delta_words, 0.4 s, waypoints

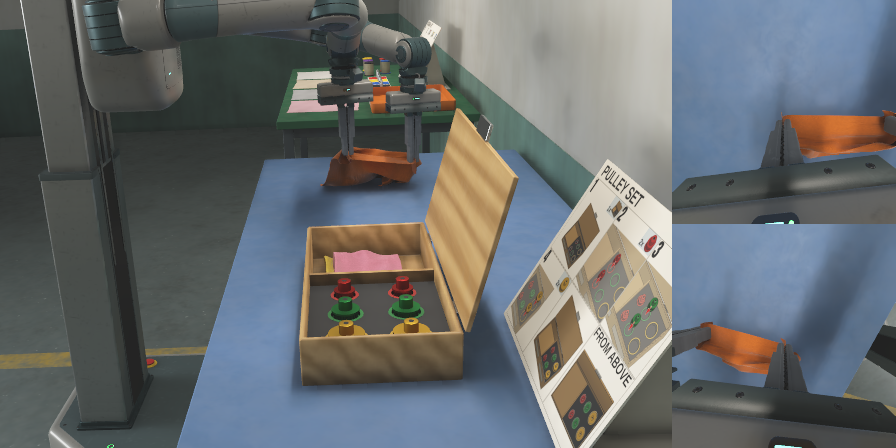R 11 456 1841, 1 100 0, -98 1 -18, 2. L 174 489 1871, -1 100 0, -97 -1 -23, 2. Base. Camera 1379, -1 33 94, 100 4 0

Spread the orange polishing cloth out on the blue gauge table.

R left 20 up 50 away 20 cw 1 tipleft 1 close 2 L left 10 up 60 away 10 cw 4 close 2 B500500500
